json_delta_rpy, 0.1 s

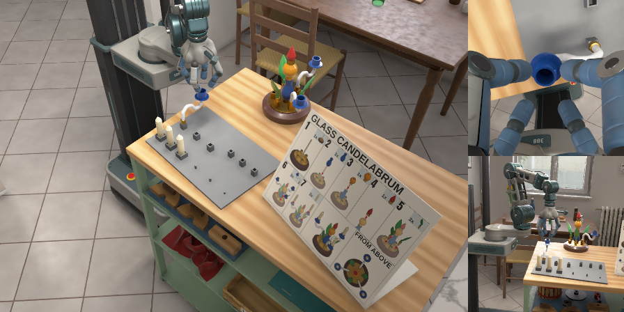R 393 -98 160, 0 0 -100, -87 -49 0, 47, tips 0 -33 157, 33 0 157, 0 33 157, -33 0 158. Base. Camera 1267 -898 1042, -47 51 -72, 74 67 0

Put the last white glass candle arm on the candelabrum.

{"arm": {"position": {"x": -0.2, "y": 0.0, "z": -2.6}}}
